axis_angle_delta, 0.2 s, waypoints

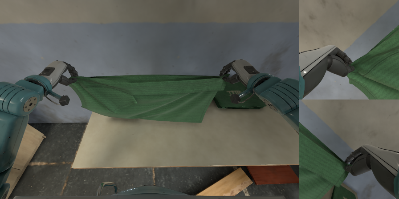R 504 -311 393, 59 0 -80, 80 1 59, 0, tips 13 42 123, 24 56 125, 3 59 126. L 496 308 393, 59 0 -80, -80 -1 -59, 0, tips 16 -42 122, 20 -57 125, 5 -57 124. Base. Head 0 49. Camera 108 0 700, 66 0 -75, 0 -100 0

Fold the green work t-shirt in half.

right position: 0.3 0.0 3.8; rotation: 0.00 -1.00 0.00 5.5; gripper: 0.0; thumb: 0.6 2.9 -1.6; index: -0.5 -2.0 -1.0; middle: 0.2 -1.3 -0.6
left position: 0.3 0.1 3.8; rotation: 0.09 -0.99 0.09 5.5; gripper: 0.0; thumb: 0.4 -3.0 -1.6; index: -0.1 2.1 -1.0; middle: 0.0 1.1 -0.5
base: 0.0 0.0 0.0
